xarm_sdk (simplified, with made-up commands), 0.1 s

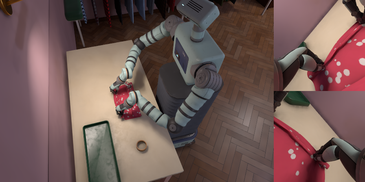R 498 -82 13, 0 0 -100, 100 1 0, 0, tips 12 34 106, 19 36 103, 3 42 106. L 487 93 13, 0 0 -100, -100 0 0, 0, tips 11 -32 106, 17 -41 105, 3 -40 105. Base. Camera 528 728 1133, -14 -57 -81, -97 23 0
right.set_servo_cartesian([497.8, -81.7, 13.1, 179.7, 0.1, 90.3])
right.set_gripper_position(0)
right.move_thumb(11.7, 33.5, 105.5)
right.move_index(18.7, 36.2, 103.4)
right.move_middle(3.1, 42.3, 105.8)
left.set_servo_cartesian([487.3, 93.4, 13.2, -179.9, -0.1, -89.8])
left.set_gripper_position(0)
left.move_thumb(11.3, -31.5, 105.8)
left.move_index(16.6, -41.1, 105.0)
left.move_middle(3.0, -39.8, 105.1)
base.move(0.0, 0.0, 0.0)

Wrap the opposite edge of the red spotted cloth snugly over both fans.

right.set_servo_cartesian([498.5, -82.8, 10.5, 179.8, 0.2, 90.2])
right.move_thumb(13.2, 48.3, 101.0)
right.move_index(17.1, 31.8, 101.4)
right.move_middle(4.2, 37.6, 103.2)
left.set_servo_cartesian([487.9, 94.6, 9.8, -180.0, 0.0, -89.8])
left.move_thumb(13.2, -47.1, 100.9)
left.move_index(16.3, -31.4, 102.0)
left.move_middle(3.4, -37.9, 103.7)
base.move(-0.1, -0.1, 0.0)
